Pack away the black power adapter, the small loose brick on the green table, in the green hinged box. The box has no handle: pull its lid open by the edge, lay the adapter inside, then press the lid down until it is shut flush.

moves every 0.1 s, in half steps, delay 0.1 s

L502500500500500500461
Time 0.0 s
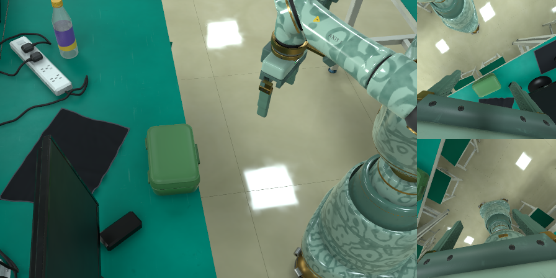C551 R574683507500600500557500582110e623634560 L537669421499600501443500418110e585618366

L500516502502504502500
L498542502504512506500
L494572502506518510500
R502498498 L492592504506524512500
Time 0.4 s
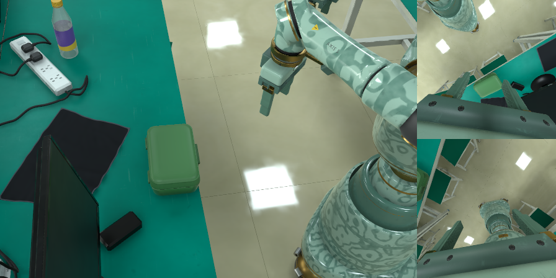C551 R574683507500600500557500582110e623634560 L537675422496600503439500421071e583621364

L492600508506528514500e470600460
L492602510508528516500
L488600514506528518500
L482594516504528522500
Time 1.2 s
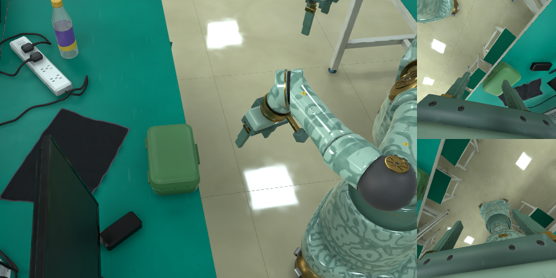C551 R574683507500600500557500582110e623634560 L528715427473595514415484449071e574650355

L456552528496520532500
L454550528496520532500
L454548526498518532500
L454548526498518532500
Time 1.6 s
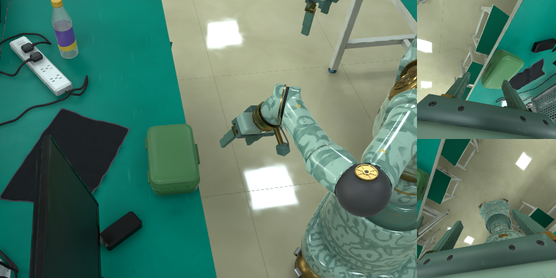C551 R574683507500600500557500582110e623634560 L519726434455588517414464463071e568660357

L454548528496520532500
L454548528496520532500
L456548528496520532500
L456548526496518532500
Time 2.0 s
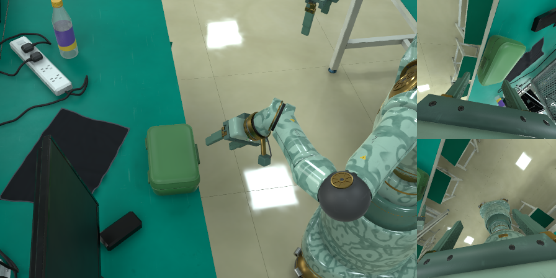C551 R574683507500600500557500582110e623634560 L509736440440576523420445476071e564671361

L456544524496518530500
L460542524498516526500
L470532518498514522500
L480520510498508516500
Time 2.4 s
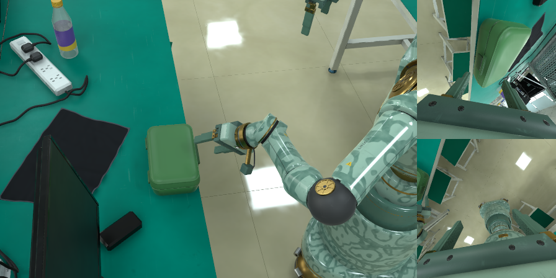C551 R574683507500600500557500582110e623634560 L501745446429564530430429487071e562683365

L490512502
hold
L498500498500500500500
hold
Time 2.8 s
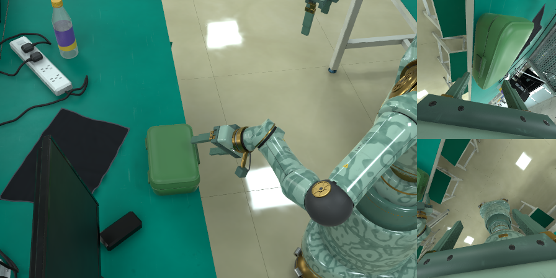C551 R574683507500600500557500582110e623634560 L499748447427561531434426490071e562687367

hold
L490506496
L476518494500500502500
L466522494
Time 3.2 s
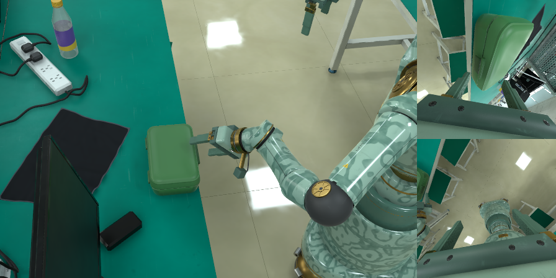C551 R574683507500600500557500582110e623634560 L497748446427561531434426490071e562687367

L468518494
L472508494
L480500496
L488492498
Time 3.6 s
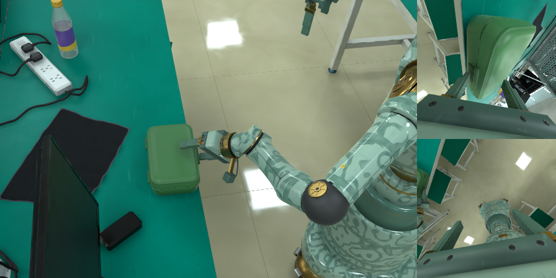C551 R574683507500600500557500582110e623634560 L491752445427560531434425490071e561690369

L496482498
L498472498
L500466500
L496462500500500496500
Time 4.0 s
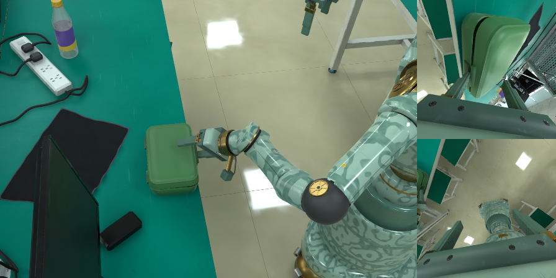C551 R574683507500600500557500582110e623634560 L489748445427560531434425490071e561688368

L490456498502500490500
L478448496502498484500
L472442494504498476492
L466444494504500470500
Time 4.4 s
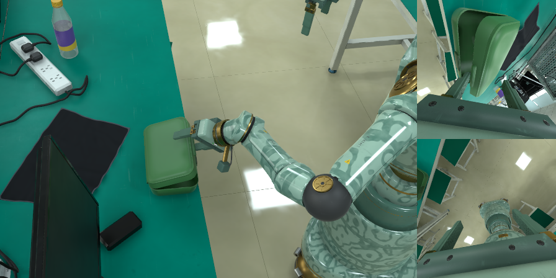C551 R574683507500600500557500582110e623634560 L487738445432566532428432488070e560683367

L462450494504500468491
L458462494506500466500
L454474494506500464492
L444484494506500466500e462510554
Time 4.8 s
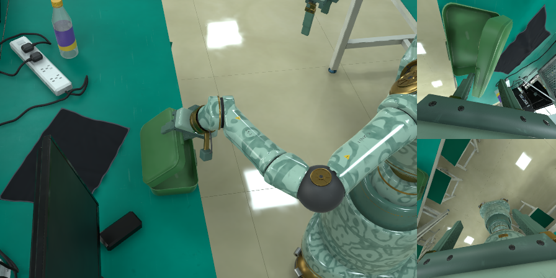C551 R574683507500600500557500582110e623634560 L478729443449579535414451486046e556680370

L438492492504500466496
L440494492504500470500
L448490492504500476500
L452488492502498486500
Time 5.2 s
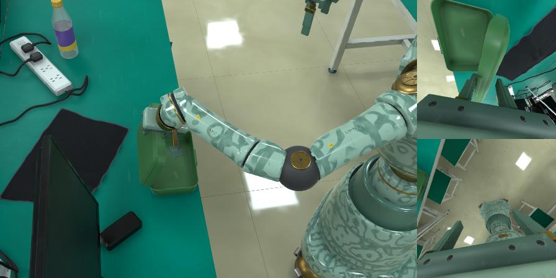C551 R574683507500600500557500582110e623634560 L466727441470587538405473486042e548682384

L454488492
L464496494
L480506496498498502540
L492516496498498502540
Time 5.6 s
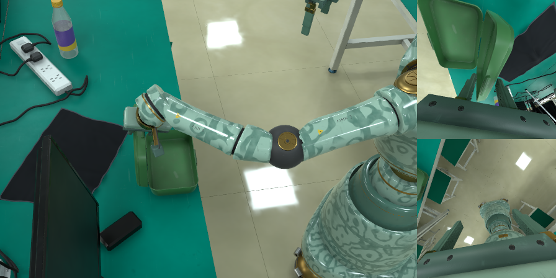C551 R574683507500600500557500582110e623634560 L458726440474588539404478485042e542681396

L496520496498500502540
L498516498500500500529
hold
hold
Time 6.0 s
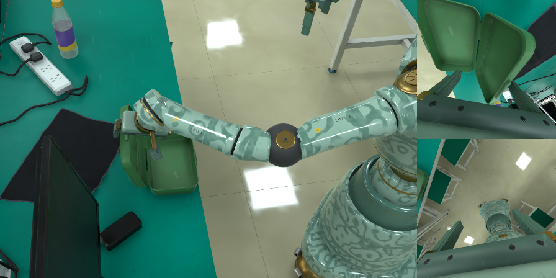C551 R574683507500600500557500582110e623634560 L457730440473588539404477485108e541683398

hold
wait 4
L506470502
L512446498496502500500
L514438472484514502500
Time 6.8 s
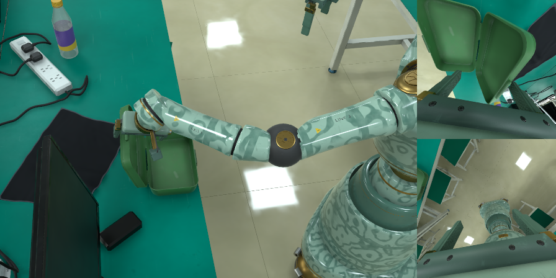C551 R574683507500600500557500582110e623634560 L457728440473588539404478485108e541682398

L514450440472528502500
L510468414464540500500
L505482400458546500472
L503490396454548500500
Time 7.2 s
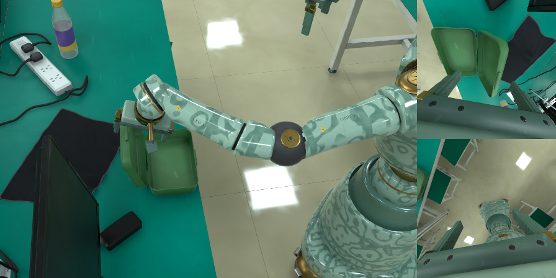C551 R574683507500600500557500582110e623634560 L460718430478594527403475506108e541676395

L501494396454546500500
L499496394454546500500
L497496394454546502500
L495496400456544502500
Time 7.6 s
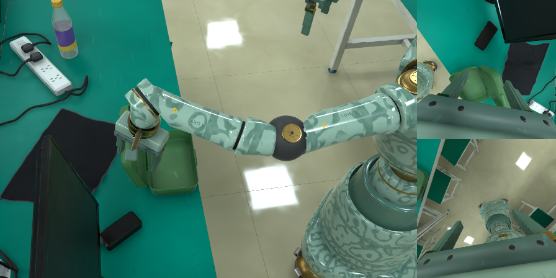C551 R574683507500600500557500582110e623634560 L460717408483598503412483544080e541673395

L494496414462538500500
L496498438472528500500
L498498462482518500500
L498498480
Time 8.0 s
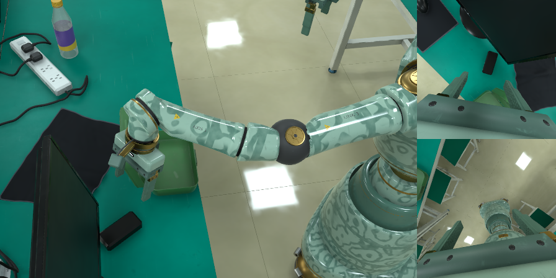C551 R574683507500600500557500582110e623634560 L459716391480596482428498569080e542672392

L500498492
hold
hold
L500500500
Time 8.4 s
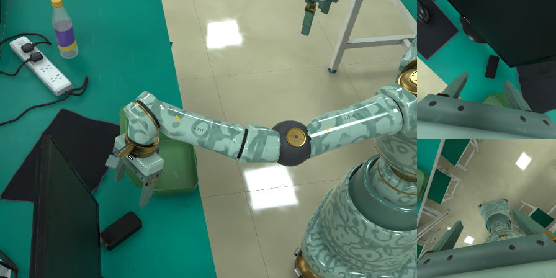C551 R574683507500600500557500582110e623634560 L459716388479596480430500572080e542672391

R500508500e500502500 L500508500e500510496
R500522502e498510502 L500524502498502500500e498532494
R500538502e496524506 L500540502e496554494
R498548502e492534508 L498550502e496562494
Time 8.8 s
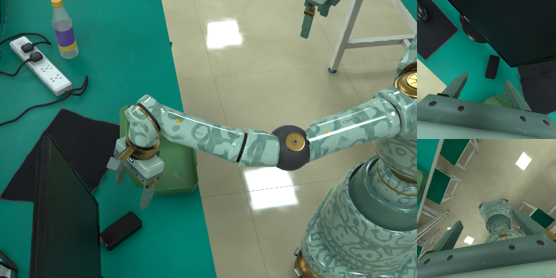C551 R574687507500600500557500582110e623635560 L459720388479596479431501572080e542675391

R500558500500500498500e488542510 L500558500e496566494
R500550500e490538510 L502550500e496558494
R502538500e492532508 L502538500e498548492
R502532500e494530508 L502532498e496542492
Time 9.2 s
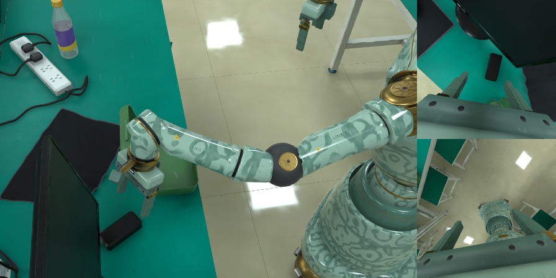C551 R573698507500600500557500582110e621643562 L459731389479596479431501572080e541688390

R502536500e492532510 L502536500e496544494
R500534500e492530508 L500536502e496542494
R502534500e492532508 L500534500e496540492
R502536498e490534510 L502534498e496544492
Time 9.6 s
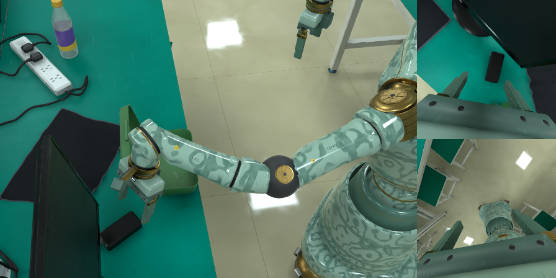C551 R573705507500600500557500582110e619649563 L459738389479595479431501572080e541697388

R502534498e490532510 L502534500e496544492
R502532498e492530508 L502532500e498542490
R504526498500500502500e492528508 L502524498e496542490
L502512498502500500500e498532494
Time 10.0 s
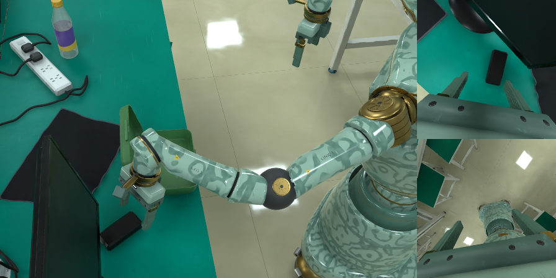C551 R573712507500600500557500582110e617656565 L459745388479595479431501572080e540706386

hold
hold
hold
hold
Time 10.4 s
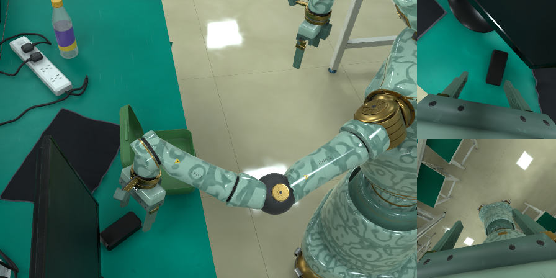C551 R574713507499600500557500582110e617658565 L459746388479596480431500572080e540710385

L498504502500500500505
L488516500
L472534500
L460552502
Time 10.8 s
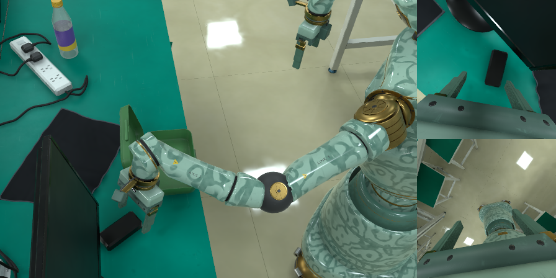C551 R574713507500600500557500582110e617658565 L457748388479596480431500572085e539710386

L458558502
L468556500
L482550496
L490542494
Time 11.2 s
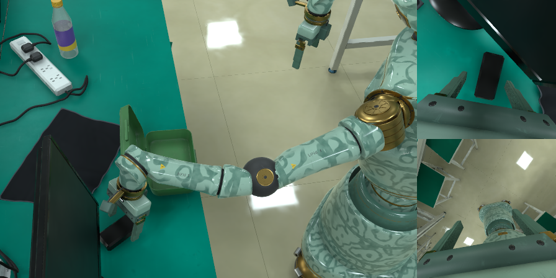C551 R574713507500600500557500582110e617658565 L450761388480596480431500572085e534712398

L494534496498500502460
L496518498498500502460
L500504500500500502460
L502500498500500500490
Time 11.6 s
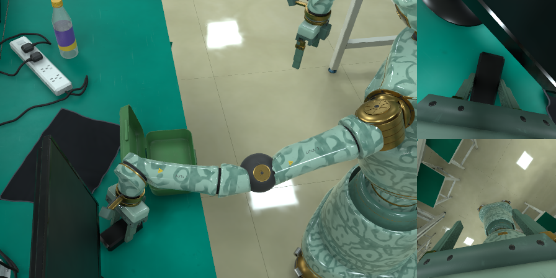C551 R574713507500600500557500582110e617658565 L449766388479596480431500572049e533713401

L500500498500500500490
L500500498500500500490
hold
hold
hold
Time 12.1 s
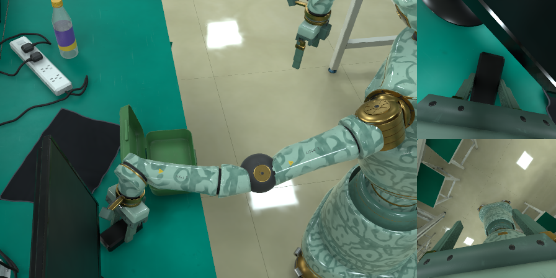C551 R574713507500600500557500582110e617658565 L449766388479596480431500572050e533713401

L512476492500498500500
L526454486500492500500
L546446488500482500500
R504498500 L564452494500472500500
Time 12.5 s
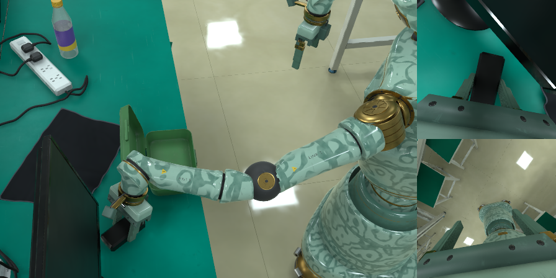C551 R574713507500600500557500582110e616658565 L452761386479595479428500569050e535714396

L574460498500466500500
L580466502502462498500
L580470506502460498500
L580472512502460498500
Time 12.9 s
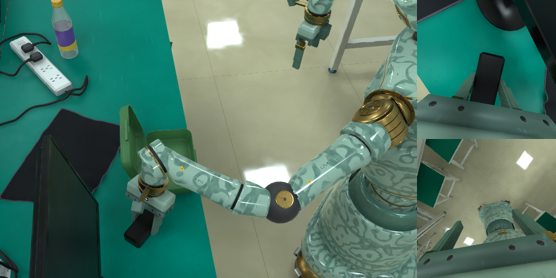C551 R574713507500600500557500582110e617658566 L467753386484595474413499550049e543712381

L572474528500460498500
L560478548500460498500
L540484576500462498500
L527490600502464498500
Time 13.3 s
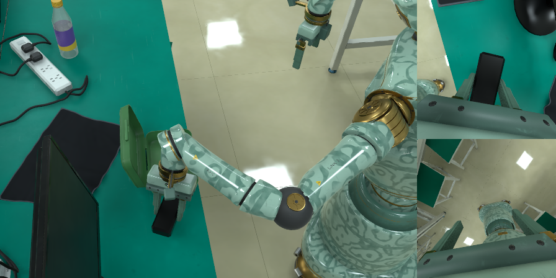C551 R574713507500600500557500582110e617658565 L480748394493595471403499523049e548707375

L511496612500470500500
L501498616500474502500e452504572
L495500618500476502500e452488578
L493500614500478500500e456476578
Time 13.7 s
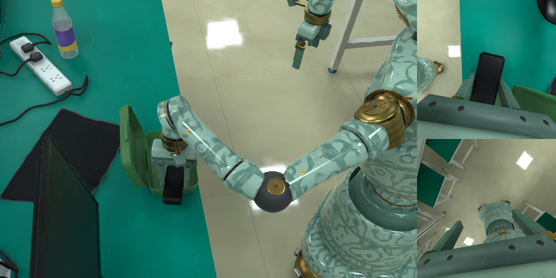C551 R574713507500600500557500582110e616658565 L482748417499595470400500502049e539710387

L495500606500480500500e462476578
L497498596500480502500
L498498572502486502500
L498498544502492502500
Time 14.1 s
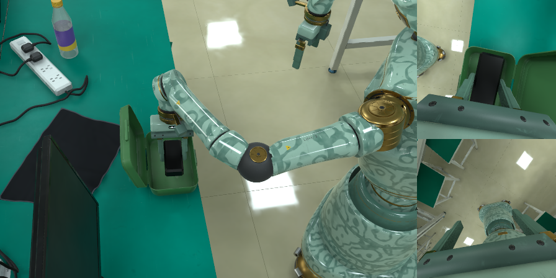C551 R574713507500600500557500582110e617658565 L480749438504595470401500487049e531705403

L500498520
hold
L502498500500500500500
L500498498
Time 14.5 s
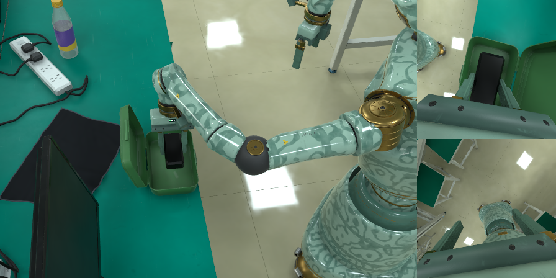C551 R574713507500600500557500582110e617658565 L480749442504596471401500485049e529705408

hold
L502500500
L502520502
L502542502
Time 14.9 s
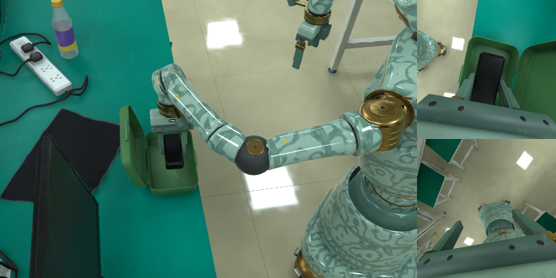C551 R574713507500600500557500582110e617658565 L480750442504596471401500484049e529705408

L502556502
L502556502
L502546502
L502532500
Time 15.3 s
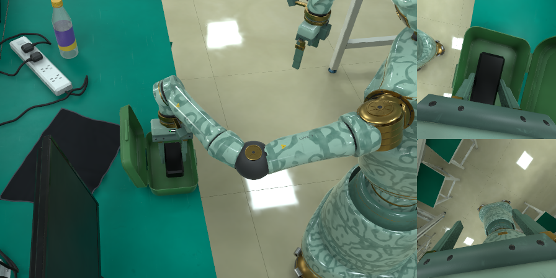C551 R574713507500600500557500582110e617658565 L480761443505596471401500484049e530711409

L502516498
L502506500500500500516
hold
hold
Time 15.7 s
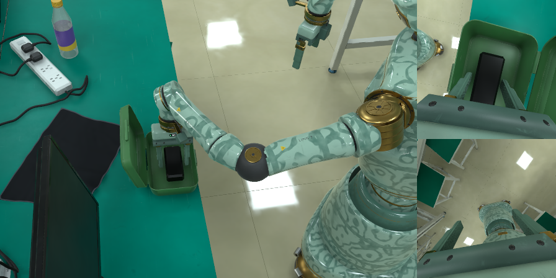C551 R574713507500600500557500582110e617658565 L480765443505596471401500484065e531714409

L500500498
hold
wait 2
L502472500
L502444500502502502500
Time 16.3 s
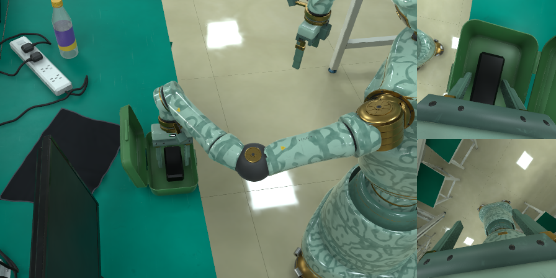C551 R574713507500600500557500582110e617658565 L480765442505596471401500484065e531714409

L502418500504500502500
L502408500508500502500
L498400502516500504500
L498400500524502508500
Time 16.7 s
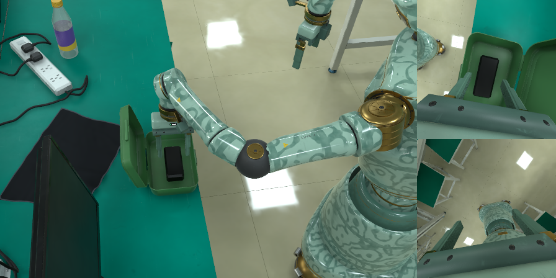C551 R574713507500600500557500582110e617658565 L480750443503596474401499485065e530706407

L496400500530502510500
L496402500532502510500
L488402500534500508500
L478412498534500508540
